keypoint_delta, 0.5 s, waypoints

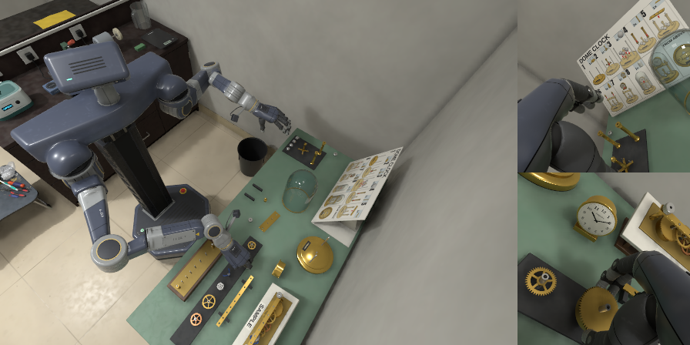R -3 1058 256, 1 100 0, 81 0 -59, 47, tips 16 15 125, 24 77 125, 6 77 126, -10 41 58, -21 40 53. L 125 851 749, 40 91 -5, -85 39 36, 96, tips 15 12 123, 21 -106 124, 4 -106 125, -13 -107 122, -28 -104 102. Base. Camera 1108, 6 85 53, 100 -7 0

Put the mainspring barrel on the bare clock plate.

R501481500510501491486501508t501510499i499494499m500493498r499503498l500502498 L500500500 B500500500
